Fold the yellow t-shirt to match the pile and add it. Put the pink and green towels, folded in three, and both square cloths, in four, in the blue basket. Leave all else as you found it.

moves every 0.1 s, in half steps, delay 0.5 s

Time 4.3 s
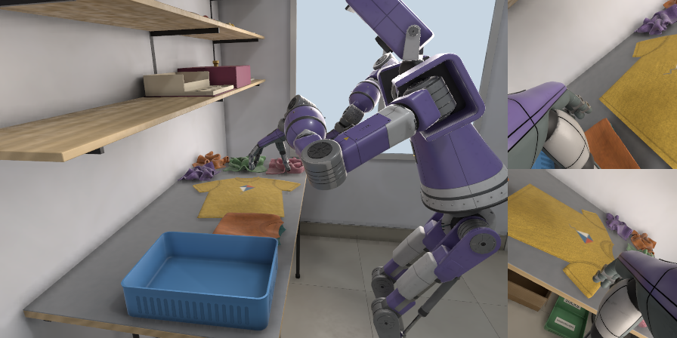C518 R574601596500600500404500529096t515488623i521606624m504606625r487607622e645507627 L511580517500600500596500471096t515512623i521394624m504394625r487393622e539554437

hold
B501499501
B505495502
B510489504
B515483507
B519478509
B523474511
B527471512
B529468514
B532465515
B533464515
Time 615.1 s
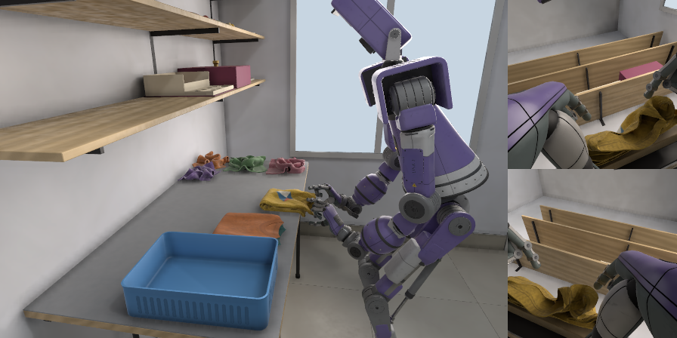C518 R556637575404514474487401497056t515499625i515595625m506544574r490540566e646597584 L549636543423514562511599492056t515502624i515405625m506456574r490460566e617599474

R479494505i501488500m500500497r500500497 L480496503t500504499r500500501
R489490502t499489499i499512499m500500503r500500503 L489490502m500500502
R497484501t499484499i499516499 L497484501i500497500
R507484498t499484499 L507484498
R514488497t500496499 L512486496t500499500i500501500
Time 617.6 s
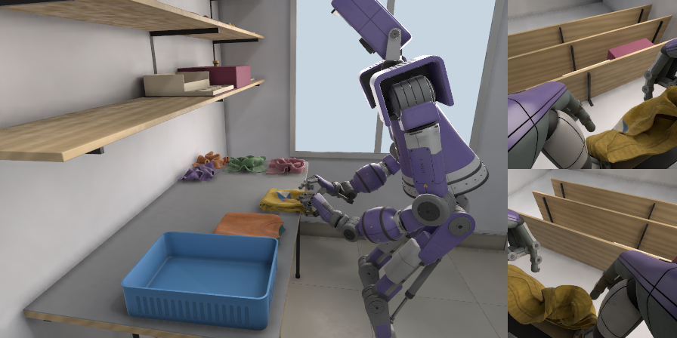C518 R548630576410536475465407491027t515516625i515573626m507544575r490540566e657592589 L542630545428537558529593477023t515481624i515429625m506457573r490460565e624596464

R502502501503500492500t500506500 L501500498496500494500t500496500i500504500
Rt500506500i500494500 L503504499498500495500t500496500i500505500
R504502499501500498500t500506500 L503504499t500495500i500505500
R504504499t499506500i500496500 L505504498i500505500
R504504501t500506499 L503504497t499495500i500505500
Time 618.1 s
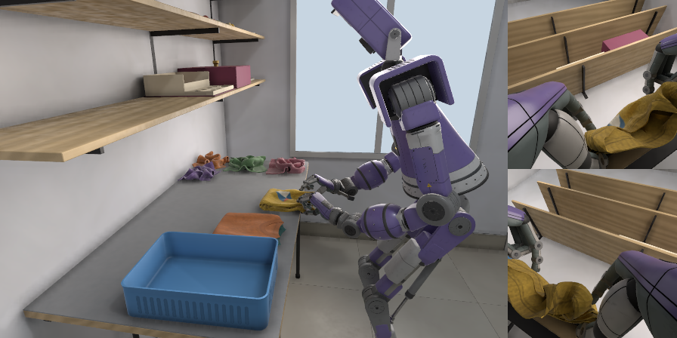C518 R548631576414544476457410488016t515524625i515566626m507544575r490540566e659591591 L542631545430545556534589472016t515476624i516433625m506457574r490460567e627596463

R502504501t500508498i501491498m500500499r500500499 L503504499t499495500
Rt502514495i503483494m500500497r500500497 Lt499498499i500503499
Rt501514495i503483494 Lt501490497i502511497m500500498r500500498
Rm500500497r500500497 Lt502484495i503517494m500500497r500500497
Rt501517494i503481492m500500497r500500497 Lt502481493i503519492m500500497r500500497
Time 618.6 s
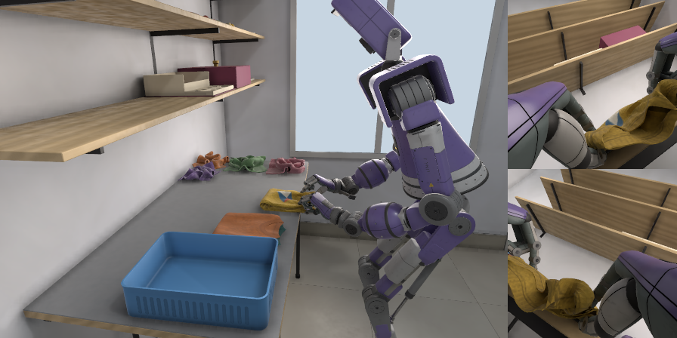C518 R549632576415547476455411488004t515532625i515560626m507544575r490540566e660590591 L543632544431547555537588471006t516469625i516440626m506457574r490460567e627595463

Rt502517494m500500497 Lm500500497r500500497
Rt502518494i504480492m500500497r500500497 Lm500500497r500500497
Rm500500497r500501497 Lm500500497r500500497
Rt502518493m500500497 Lm500500497r500500497
Rt502519493i504479491m500500497r500501497 Li503519492m500500497r500499497
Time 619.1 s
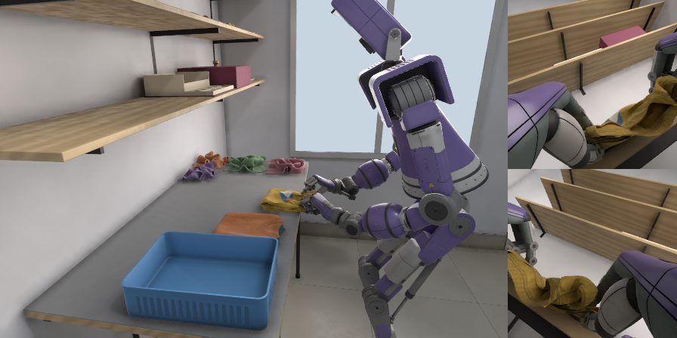C518 R549632576415546476455411488000t515536624i516556625m507544571r490540562e660590591 L543632544431547555536588471000t516464623i516444625m506456572r490460564e627595463

R500500500m500500497 Lm500500497
Rm500500497r500501498 Lm500500497r500499498
Rm500501498 Lm500500497r500499498
Rm500501498r500502499 Lt501483494
R500498500 Lm500499498r500499499
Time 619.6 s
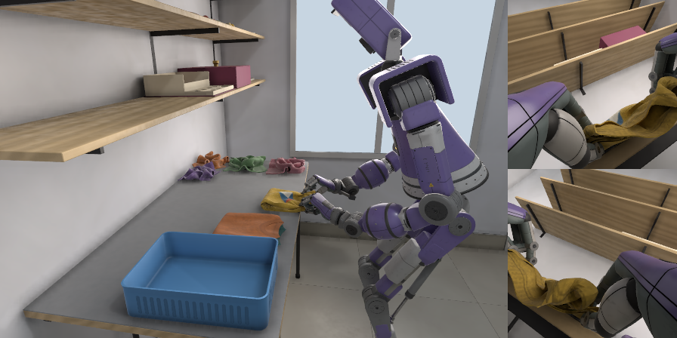C518 R550632576415546476455411488000t515536624i516556626m507544566r490541558e660590591 L543632544431547555536588471000t516463623i516444625m506456567r490459559e627595463

R500492500501500498500 L500494500498500499500
R500486500501500496500 L500486500499500497500
R500482500501500496500 L498482499497500497500
R500480500501500496500 L498480499
R497478501 L498478499499500497500
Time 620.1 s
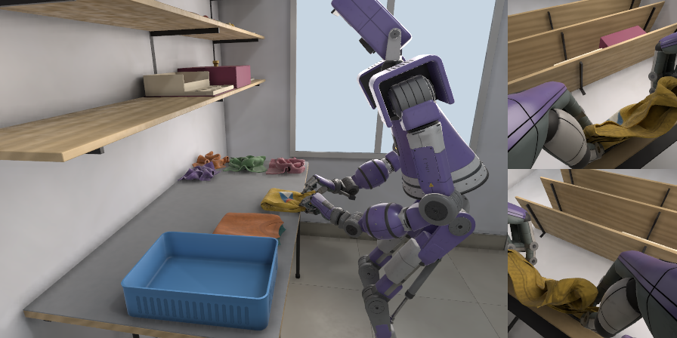C518 R549632576415546476455411488000t515536624i516555626m507545563r490543556e660590591 L543632544431547555536588471000t516463623i516444625m506456563r490458556e627595463

R496476501501502496500 L498476499497500497500
R495476502502502494500 L496476501497500497500
R493472502502500494500 L493472502497500497500
R490472503500500494500 L490470503496500494500
R489470502500500494500 L489468502496500494500
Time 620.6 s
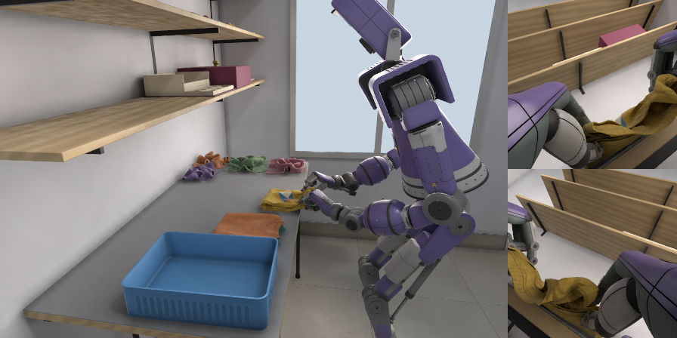C518 R549627576416549477453413487000t515536624i516555626m507545562r490544555e663588593 L542628544432549555539587469000t516463623i516444625m506455563r490457556e630594461

R489468502502500494500 L488468504496500494500
R489470502503500492500 L488472504496500494500
R490476503503500492500 L489476502495500496500
R491480501502500494500 L491480501497500497500
L496488501499500497500
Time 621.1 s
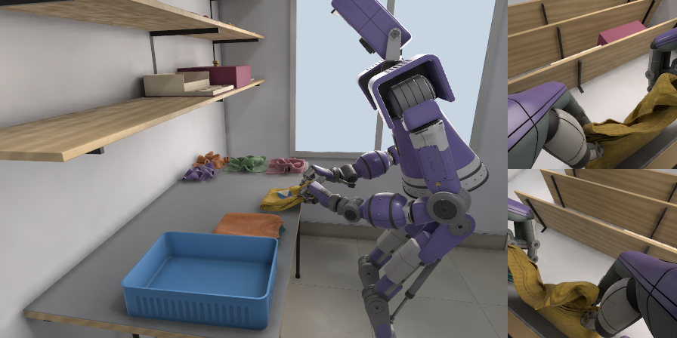C518 R547620576419554478448416486000t515536624i516555626m507545562r490544555e665586597 L540620544435554553542584466000t516463623i516444625m506455563r490457556e632593461

R498496499
hold
hold
hold
hold
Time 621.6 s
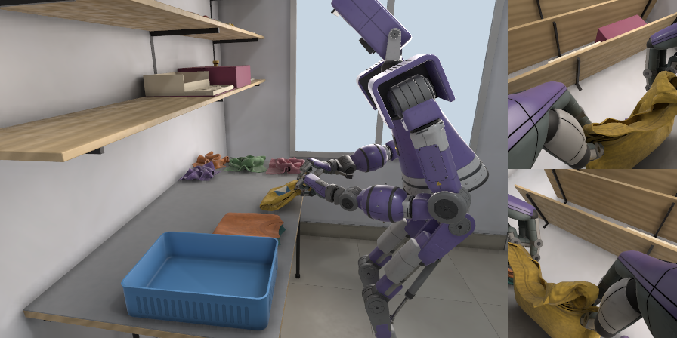C518 R545615577422559479443419485000t515536624i516555626m507545562r490544555e665584602 L538615545437559551546581463000t516463624i516444625m506455563r490457556e632593462

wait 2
R493488502499500496500 L493488502497500497500
R484476503501500492500 L484476503494500494500
R479468505503500491500 L479466505494500494500
R476464506503500491500 L476464506494500494500
R475462506503500491500 L475462506494500494500
R473462505501500492500 L473462505494500494500
R470464506501500492500 L470464506496500494500
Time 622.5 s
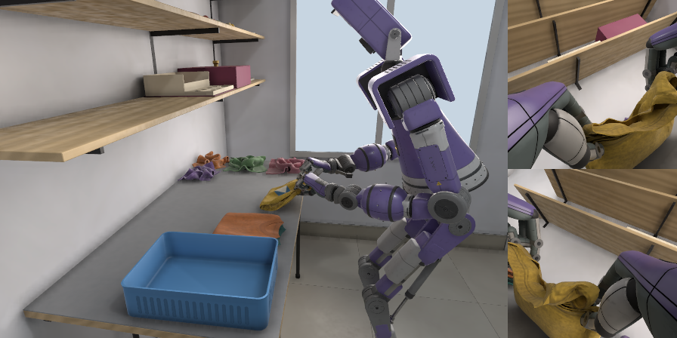C518 R544613577423560479442420485000t515536624i516555626m507545562r490544555e664583604 L537613545438560550547580462000t516463624i516444625m506455563r490457556e632594463

R468466508502500494500 L468466508496500494500
R463466508502500494500 L463466508496500494500
R461466509502500494500 L461466509496500494500
R461466507502498494500 L463466508497500497500t501482493
R466468507502500494500 L465468509497500497500e447508511
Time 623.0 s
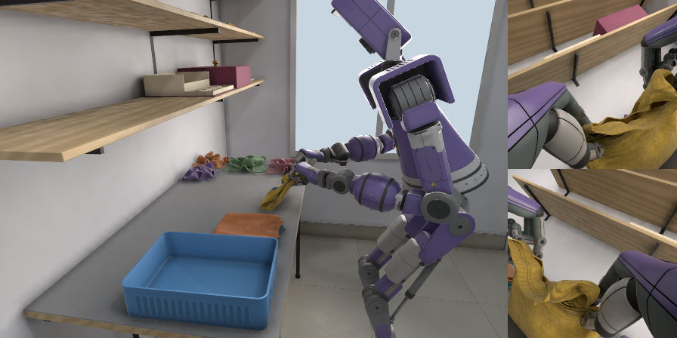C518 R537604578428567480435426483000t516536624i516555626m507545562r490544555e656581615 L530604546442567546552574458000t516463624i516445625m506455563r490457556e627596468

R468468508501500496500 L468468508497500497500e439508499
R468468506501500496500 L468468506497500497500e436504496
R468468508501500496500 L468468506497500497500e436502494
R470466506501500496500 L469466508497500497500e432498493
R470468506501500496500 L470468506e433496491
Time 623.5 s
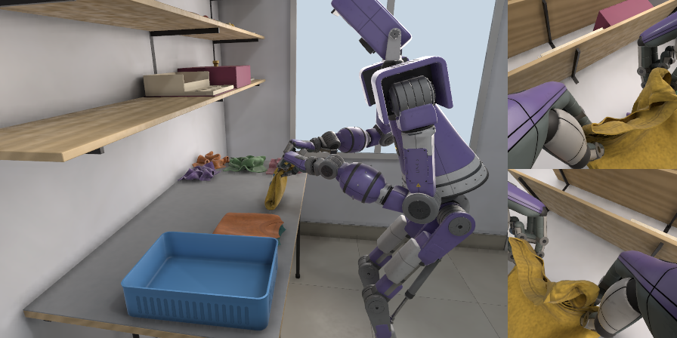C518 R527595581432571481431430481000t516536624i516555625m507545562r490544555e643578625 L521595549445571544555570455000t516463624i516445625m506455563r490457556e615599474

R472468507 L471468504499500497500e434492489
R475472506501500496500 L475472506497500497500e438488489
R477474505 L476474506497500497500e440486489
R479478505501500496500e468478518 L482478504499500497500e453488496
R484482503499500496500 L486482503499500497500
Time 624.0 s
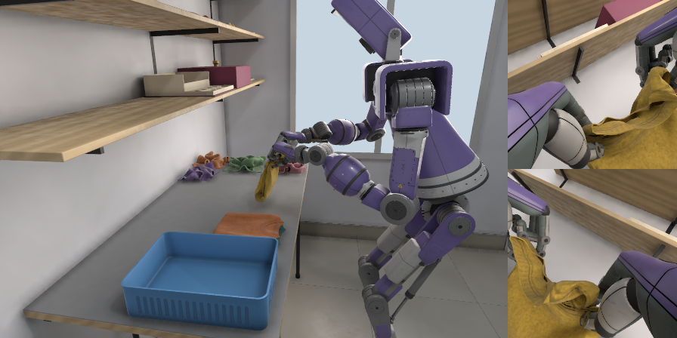C518 R519587582435574482429433481000t516535624i516555625m507545562r490544555e632574632 L512586551447574542557567453000t516463624i516445625m506455563r490457556e598600472

R493488502 L493488502
hold
hold
hold
L498500499
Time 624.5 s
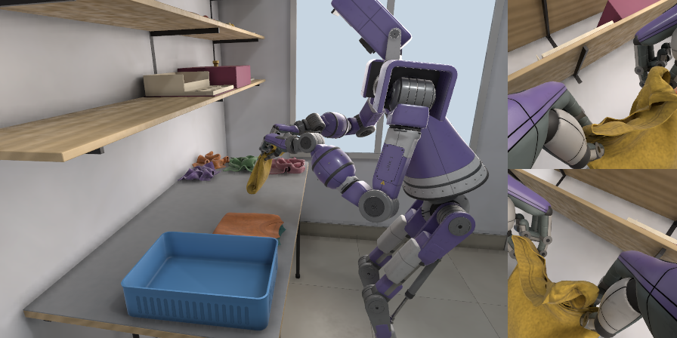C518 R513580584438576483426435480000t516535624i516555625m507545562r490544555e623570636 L506580552449576540559565452000t516463624i516445625m506455563r490457556e585597470

hold
hold
hold
hold
hold
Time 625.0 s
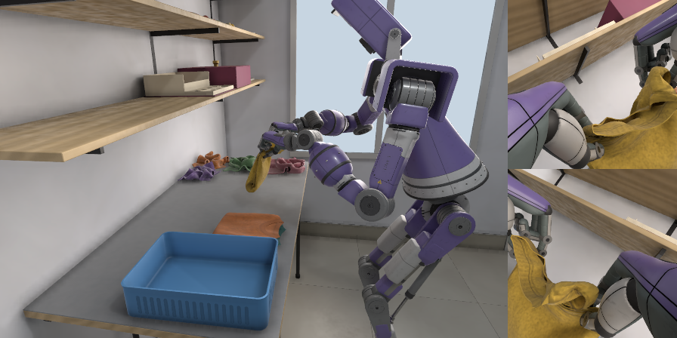C518 R512579584438577483426436480000t516535624i516555625m507545562r490544555e623569636 L506579552450576540560565452000t516463624i516445625m506455563r490457556e584597471

hold
hold
hold
hold
hold
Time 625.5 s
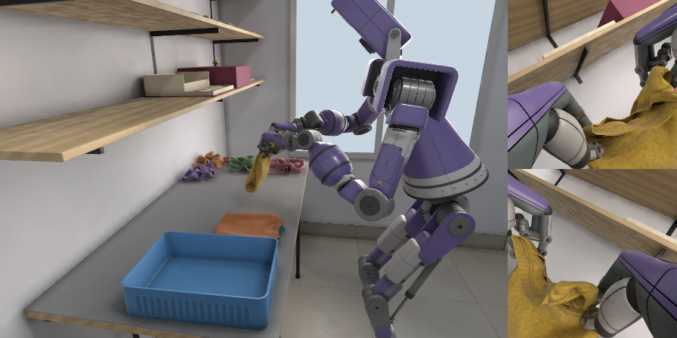C518 R512579584438577483426436480000t516535624i516555625m507545562r490544555e623569636 L505579552450576540560565452000t516463624i516445625m506455563r490457556e584597471

hold
hold
B501504500
B501509500
B501514500
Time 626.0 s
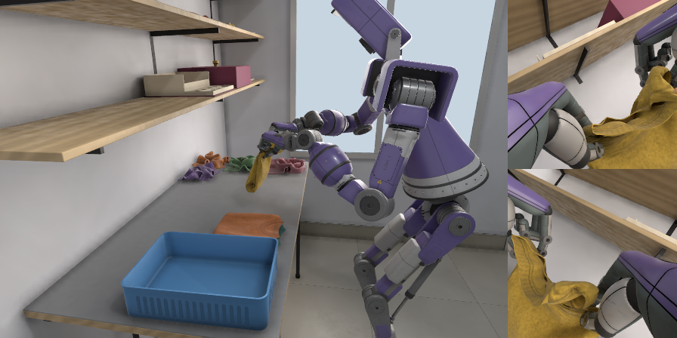C518 R512579584438577483426436480000t516535624i516555625m507545562r490544555e623569636 L505579552450576540560565452000t516463624i516445625m506455563r490457556e584597471

B502519501
B502524501
R498500499 B502528501
B502531500
B503534500
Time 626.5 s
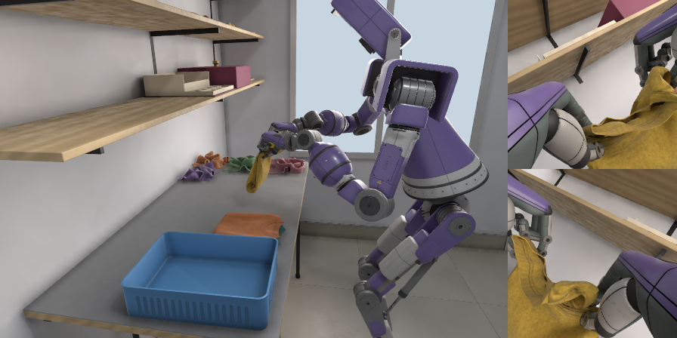C518 R512579582438577483426436480000t516535624i516555625m507545562r490544555e622569633 L505579550450576540560564452000t516463624i516445625m506455563r490457556e583597468

B503535501
B503537501
B503538501
B503537501
B503535501
